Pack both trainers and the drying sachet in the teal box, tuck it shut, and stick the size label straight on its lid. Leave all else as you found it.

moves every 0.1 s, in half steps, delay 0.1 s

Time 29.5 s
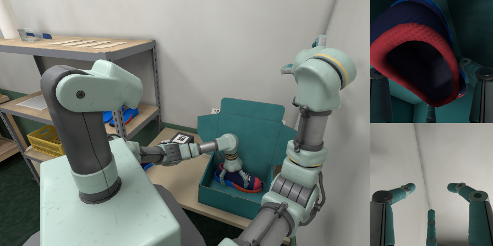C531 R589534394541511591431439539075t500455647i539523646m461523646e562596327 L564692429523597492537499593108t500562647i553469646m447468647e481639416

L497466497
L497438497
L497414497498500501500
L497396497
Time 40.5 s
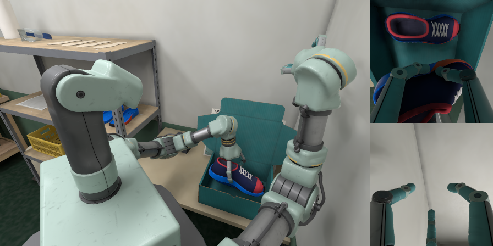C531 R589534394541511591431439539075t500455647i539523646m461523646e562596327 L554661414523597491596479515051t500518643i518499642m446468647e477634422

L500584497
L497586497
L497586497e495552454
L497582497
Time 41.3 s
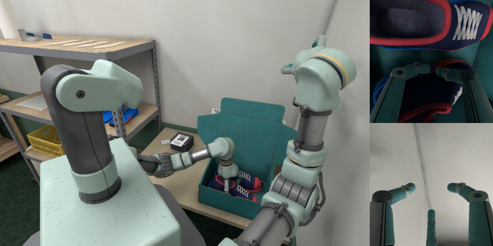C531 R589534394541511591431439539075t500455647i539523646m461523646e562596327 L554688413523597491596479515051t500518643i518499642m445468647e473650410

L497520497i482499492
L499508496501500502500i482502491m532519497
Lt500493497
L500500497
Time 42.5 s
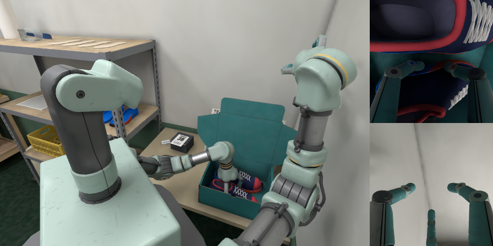C531 R589534394541511591431439539075t500455647i539523646m461523646e562596327 L554692414523597491597479515080t500540647i530490646m438464647e473652408

Lt500516500i511489502m502502500
Lt500511499i511490501
Li510492499
Li510493499
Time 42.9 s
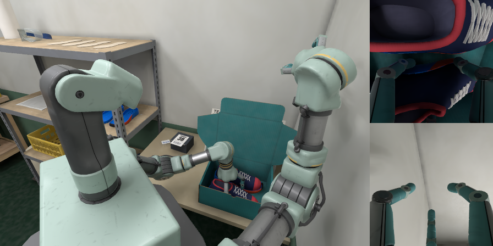C531 R589534394541511591431439539075t500455647i539523646m461523646e562596327 L554692413523597491597479515102t500559647i543477648m440465647e473652408

Li510494498
hold
Li504497499
hold
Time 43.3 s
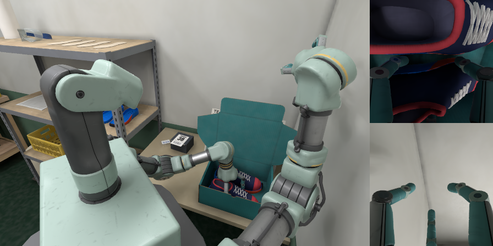C531 R589534394541511591431439539075t500455647i539523646m461523646e562596327 L554692414522597491597479515111t500561646i553470646m440465647e473652408

L499486496t500494501i495502501m507504500
L499468496t500496501i495502501m510506500
L499440496t500497500i495502500m505503500
L499414498t500501500m497498500e519466526
L499396498e523456533
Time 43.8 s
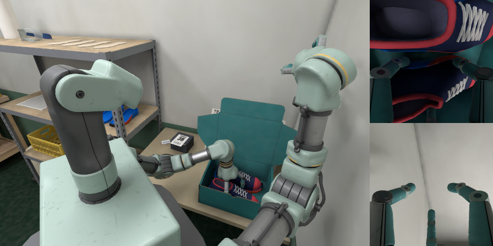C531 R589534394541511591431439539075t500455647i539523646m461523646e562596327 L554688413523597491597479515100t500556647i549472647m447470647e473650410

L499388498t500499500e524444540
L485386505498490501500t500498500e512436553
L462390520500476503500t500497500i493504500m508505501e487430567
L430404539501458502500t500499500i500501500m502502500
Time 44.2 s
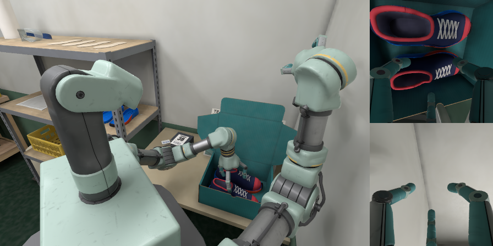C531 R589534394541511591431439539075t500455647i539523646m461523646e562596327 L554674413523597491597479515103t500557647i548472647m442466647e476642417

L402426555501446502500i501500500m508505500
L383450567501436502500t500496500i494504500m507504500
L373470570503430503500t500486499i481511498m518510500e382460562
L371484571505428503500t500501500i502499500m503501500e380464551
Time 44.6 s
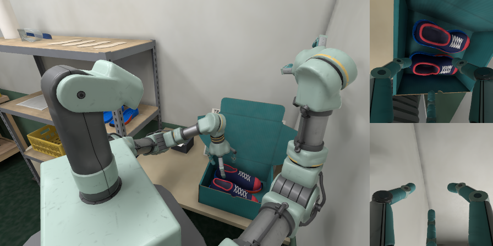C531 R589534394541511591431439538075t500455647i539523646m461523646e562596327 L543659420524597498590479537096t500555647i546473647m448470647e464632430

L371492571505426503500t500505500i508495500e381466539
L377496575508426503500e386462533
L379498578510426505500e392460525
L383500582510428505500e404458517
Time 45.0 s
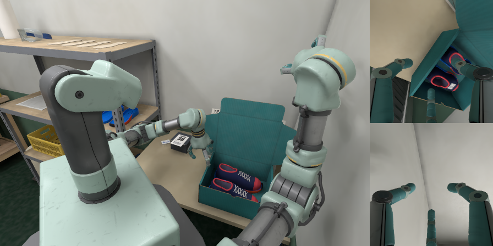C531 R588534394541511591431439539075t500455647i539523646m461523646e562596327 L519656435520597511564478573091t500554647i545474647m454473647e443625438

L387502587511428506500e413460512
L394504594511428506500e427464507
L399506600512428508500e437470504
L403508608512430508500
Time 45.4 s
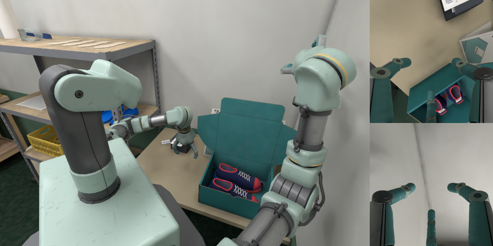C531 R588534394541511591431439539075t500455647i539523646m461523646e562596327 L500657450510597523530475592093t500555647i547473646m453472647e426618441

L405512611511434506500
L408514614510438505500
L411518617507442502500
L412520618506448500500
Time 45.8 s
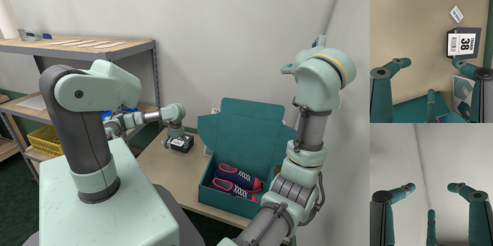C531 R589534394541511591431439539075t500455647i539523646m461523646e562596327 L484659469496595530494470595093t500555647i547473646m453472647e417614441

L413520620504452499500
L416520614503456497500
L422516609502462496500
L434514594500470497500e521516500
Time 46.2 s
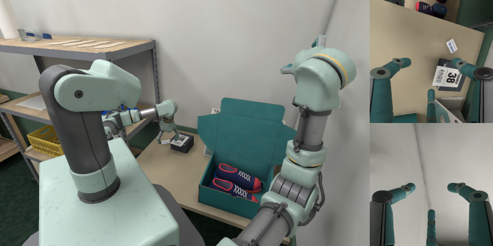C531 R588534394541511591431439539075t500455647i539523646m461523646e562596327 L469663489487595529467468589093t500555647i547473646m453472647e414612440

L448508577500478497500
L467504550500486497500
L481500524502492499500
hold
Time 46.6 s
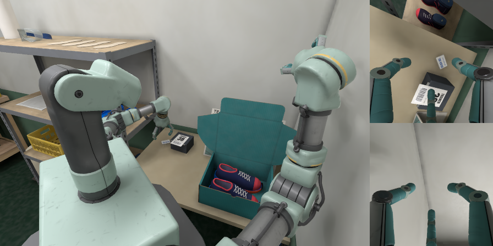C531 R589534394541511591431439539075t500455647i539523646m461523646e562596327 L460666504484595526453469583093t500555647i547473646m453472647e416614440

L499496498
hold
hold
B501500500
B507504500
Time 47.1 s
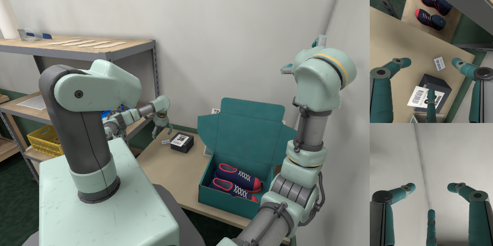C531 R589534394541511591431439539075t500455647i539523646m461523646e562596327 L459666505484595527452469582093t500555647i547473646m453472647e416614440

B518511499
B528517499
B531518499
L504506507 B526515499
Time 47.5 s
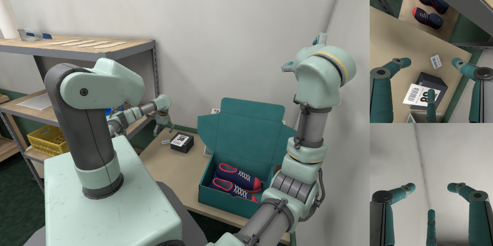C531 R591533398541510591431439538075t500455647i539523646m461523646e566596333 L462665510485595527452469582093t500555647i547473646m453472647e421614447

B514508499
hold
hold
hold
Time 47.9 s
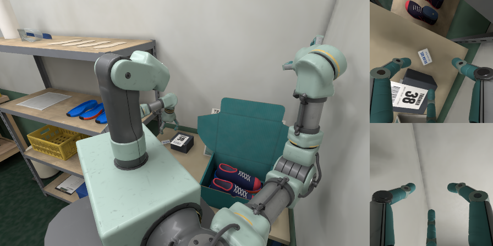C531 R598536411541512590431439539075t500455647i539523646m461523646e570596340 L468668521484595526452470582093t500555647i547473646m453472647e423613454

hold
hold
hold
hold
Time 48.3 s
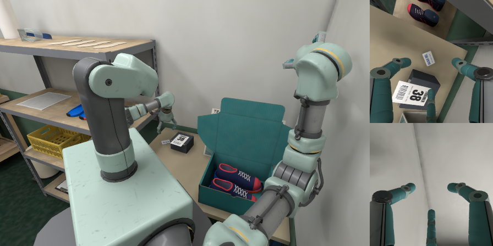C531 R595533405541510590431439539075t500455647i539523646m461523646e569596339 L465665517485595527452469582093t500555647i547473646m453472647e424614454

hold
hold
hold
hold
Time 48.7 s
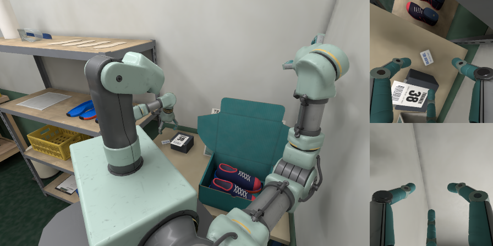C531 R596535408541511590431439539075t500455647i539523646m461523646e569596340 L467667519484595526452469582093t500555647i547473646m453472647e423614454

hold
R501500502 L505520512501496504500
L504540526502494509500
L497568537501496507500
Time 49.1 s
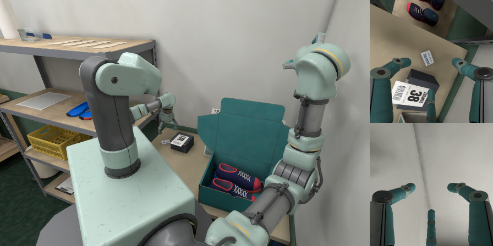C531 R596534406541511590431439539075t500455647i539523646m461523646e569596340 L466666519484595527452469582093t500555647i547473646m453472647e424614454

L489584542501502502500
L486582536500506497500
L487568525500506494500
R498496494 L491542514500504494500
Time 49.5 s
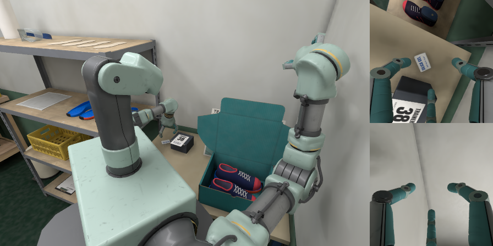C531 R596534407541511590431439539075t500455647i539523646m461523646e569596340 L466679526482595526452468582093t500555647i547473646m453472647e433620454

hold
L499504498
hold
hold
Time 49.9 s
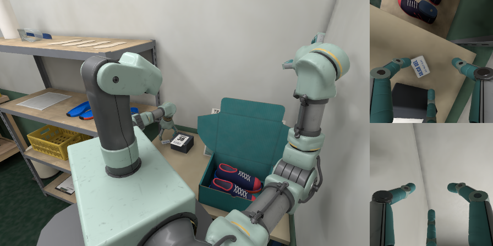C531 R595534407541511590431439539075t500455647i539523646m461523646e569596340 L465685528484595527453469583093t500555647i547473646m453472647e435621453

hold
Lm499500499
hold
L500496494
hold
Lm498499500
hold
Lm498498500
Lm498498500
hold
L499504496m498498500
L492522497500498500500
L487536498500496500500m498498500
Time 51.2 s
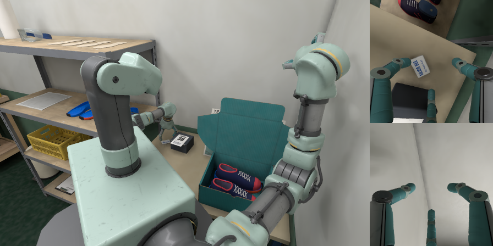C531 R595534407541511590431439539075t500455647i539523646m461523646e569596340 L465685528485595527453469582093t500555647i547473646m453473647e434621453

L485544498
L489540496501496502500m499498500
L492536497
L496526495
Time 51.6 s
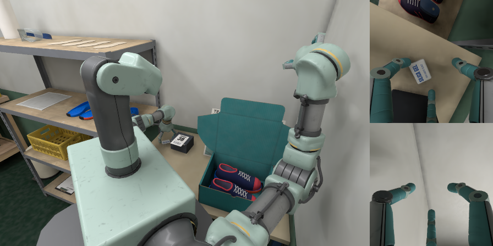C531 R595534406541511590431439539075t500455647i539523646m461523646e569596340 L463692528485595526451470582094t500555647i547473646m451472647e436624452

L498512494
Lm501500500
Lm501501500
Li501499500
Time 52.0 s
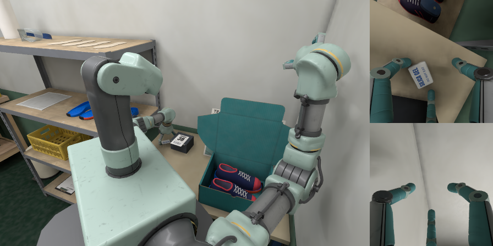C531 R596534406541511590431439539075t500455647i539523646m461523646e569596340 L463695528484595527450469581094t500555647i547473646m451472647e437625452

hold
Lt500496500i496502500m504502500
Lt500489500i489506500m511506500
Lt500489500
Lt500489500i489506500m511505500
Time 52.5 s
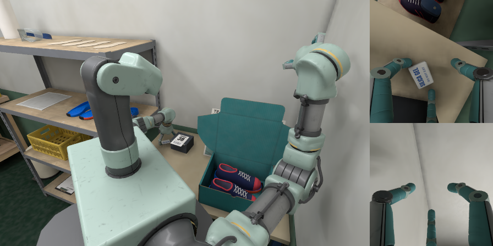C531 R595534406541511590431439539075t500455647i539523646m461523646e569596340 L463695528484595526450469581086t500551647i544475646m454475646e438625452

Lt500499500i499500500m502500500
Lt500496499i495502499m506502499
Lt500494498i491505498m510505498
Lt500492498i489506498m512506498
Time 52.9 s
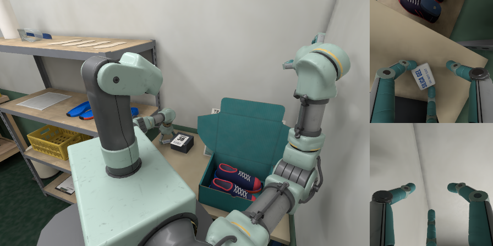C531 R596534407541511590431439539075t500455647i539523646m461523646e569596340 L463696528484595527450469581070t500542647i537479646m461479646e438625452

L497496497
Li490503498
Lt500499500
hold
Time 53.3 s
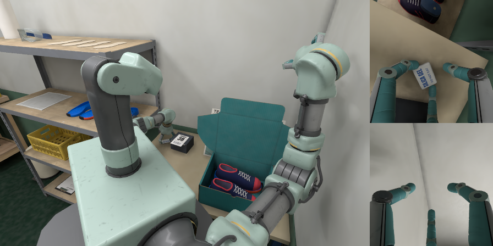C531 R595534407541511590431439539075t500455647i539523646m461523646e569596340 L462696528484595527450469581060t500535645i535483646m464483646e438625452

hold
hold
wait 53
L498486494
L498478494
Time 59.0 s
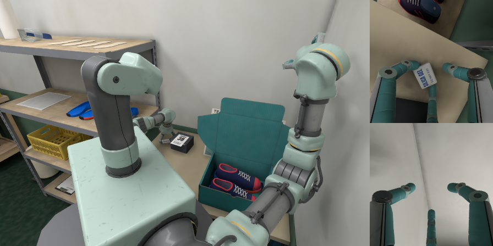C531 R596534407541511590431439539075t500455647i539523646m461523646e569596340 L462696528484595527450469581058t500534645i534484646m465483646e438625452

L499470496
L500466494
L504454489
L506440482500502500500
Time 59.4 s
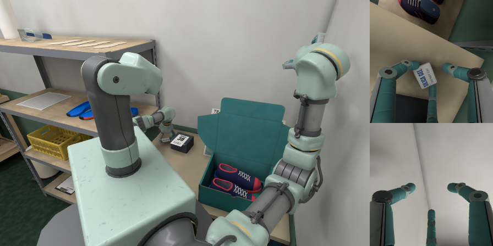C531 R595534407541511590431439539075t500455647i539523646m461523646e569596340 L462693528484595527450469581058t500534645i534484646m465483646e436624452

L510420475
L513408470
L524398463500504500500
L534400457500508500500
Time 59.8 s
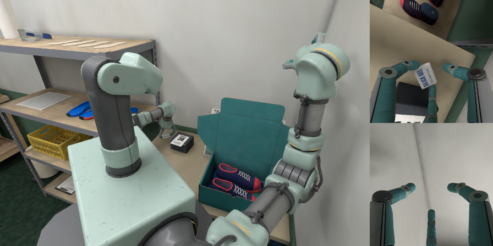C531 R595534407541511590431439539075t500455647i539523646m461523646e569596340 L464682525484595527451469581058t500534645i534484646m465483646e430620453

L556412449499512498500
L575426440500518500500
L593446427498522501500
L599460416498528501500
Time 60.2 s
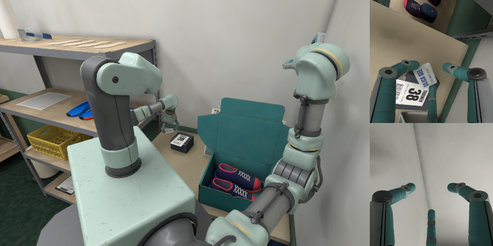C531 R595534406541511590431439539075t500455647i539523646m461523646e569596340 L472667518486595528456469584058t500534645i534484646m465483646e428616454

L592470399498532501500
L577476385500536500500
L553482369500540500500
L532486360499540498500
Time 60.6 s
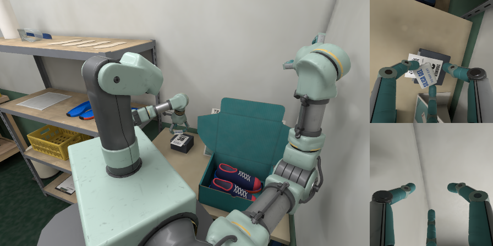C531 R596534407541511590431439539075t500455647i539523646m461523646e569596340 L488662503490595530472468591058t500534645i534484646m465483646e431616455

L520490353497542500500
L517492352497540500500
L530496355498540501500
L547496361498536501500
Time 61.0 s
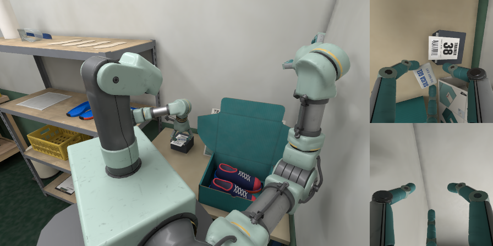C531 R595534406541511590431439539075t500455647i539523646m461523646e569596340 L493660480497595532493468595058t500534645i534484646m465483646e425615454

L568496372498534501500e571528502
L585496381498530501500e598532500
L601496394500528500500e616532497
L610494404500524500500e631526492
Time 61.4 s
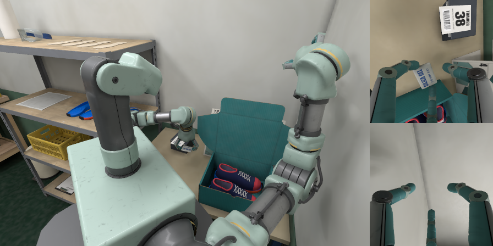C531 R596534406541511590431439539075t500455647i539523646m461523646e569596340 L503660459503595531513469594058t500534645i534484646m465483646e434617454

L618496413499522498500e634512489
L620496419499520498500e637502484
L622496423500518500500e635500475
L621498426500516500500e634504465
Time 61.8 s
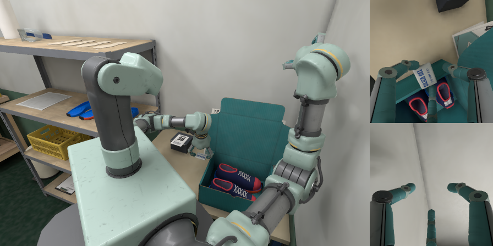C531 R596534407541511590431439539075t500455647i539523646m461523646e569596340 L522660444507595530525469592058t500534645i534484646m465483646e455620453

L621502429500512500500e629500459
L619504433500510500500e622502452
L618506437502508499500
L617506443502508499500
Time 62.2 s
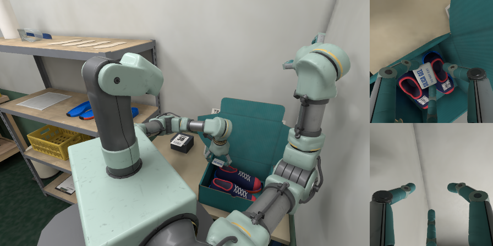C531 R596534406541511590431439539075t500455647i539523646m461523646e569596340 L543661433509595529532469590058t500534645i534484646m465483646e477619448

L616510444
L611510448499504498500
L594508455
L573506465500502497500
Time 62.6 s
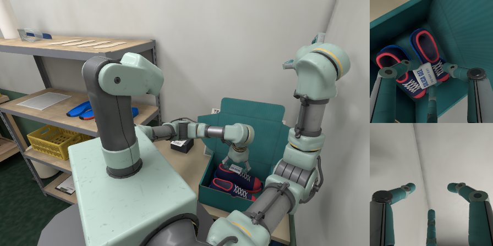C531 R596534406541511590431439539075t500455647i539523646m461523646e569596340 L562663424510595529535469588058t500534645i534484646m465483646e494621437

L543502479
L519500489502502499500
hold
hold
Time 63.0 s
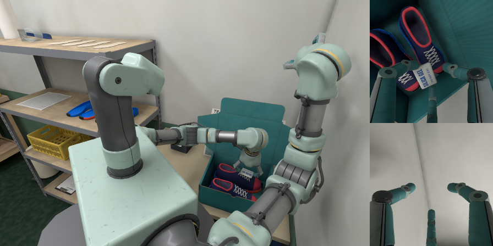C531 R596534406541511590431439539075t500455647i539523646m461523646e569596340 L572664420511595529536469588058t500534645i534484646m465483646e502622429

hold
hold
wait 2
L497496500
L496496501
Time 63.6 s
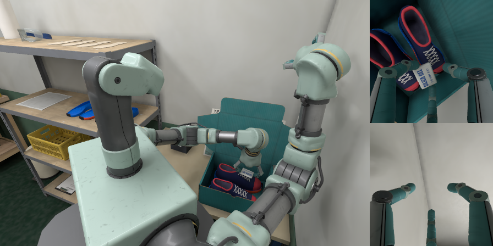C531 R596534406541511590431439539075t500455647i539523646m461523646e569596340 L572664420511595529536469588058t500534645i534484646m465483646e502622429

hold
hold
hold
L499518496e500524484
L502540496499500498500
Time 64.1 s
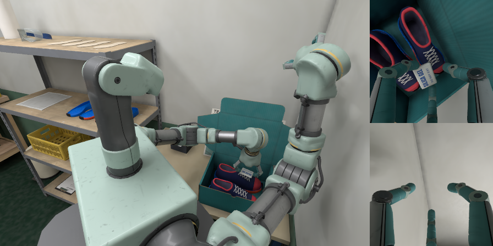C531 R596534406541511590431439539075t500455647i539523646m461523646e569596340 L572664420511595529536469588058t500534645i534484646m465483646e502622429

L500564494
L502570496499498498500
L502568496
L502556496
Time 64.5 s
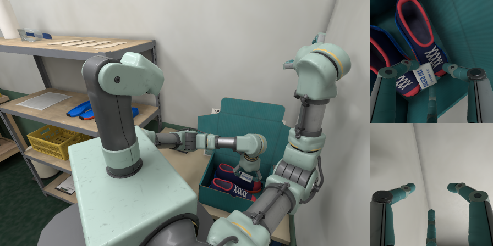C531 R596534406541511590431439539075t500455647i539523646m461523646e569596340 L573673420511595529536469588058t500534645i534484646m465483646e501629426

L500546497
L497536497
L497522500t500494500i488504498m512504498
Lt500502502i504497502m497498502
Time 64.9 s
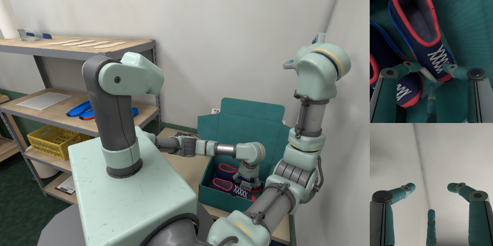C531 R596534406541511590431439539075t500455647i539523646m461523646e569596340 L573682420511595528535469588050t500534645i528485644m471484645e500633424

Lt500504502
L497498497
hold
hold
